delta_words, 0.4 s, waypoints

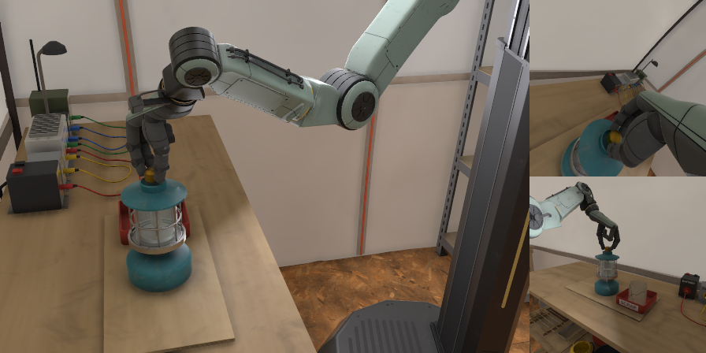R -194 456 896, 0 100 -1, -64 0 77, 21, tips 18 35 149, 31 75 150, 8 75 150, -13 52 68. Base. Camera 698, 1 46 89, 100 -2 0

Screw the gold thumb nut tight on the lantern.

R away 1 ccw 25 open 5t501498500i500503500m500503500r500500500 B500500500
